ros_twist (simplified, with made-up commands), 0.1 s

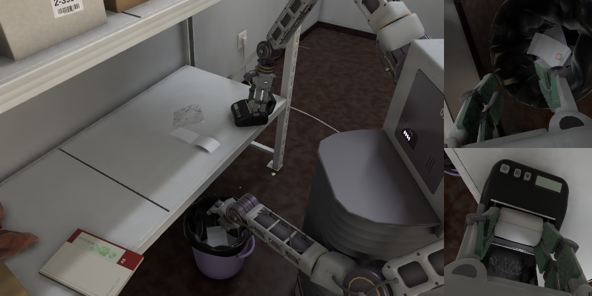R 385 -647 512, 16 5 -99, 13 -99 -3, 64. L 551 -213 337, 30 -55 -78, -64 49 -59, 60. Camera 580 620 1357, -3 -76 -65, -100 5 0

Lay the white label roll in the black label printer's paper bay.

right_twist: {linear: {x: -0.006, y: 0.001, z: -0.041}, angular: {x: 0.00, y: 0.00, z: 0.00}}
right_gripper: {position: 0.053}
left_twist: {linear: {x: 0.000, y: 0.000, z: 0.000}, angular: {x: 0.00, y: 0.00, z: 0.00}}
left_gripper: {position: 0.060}
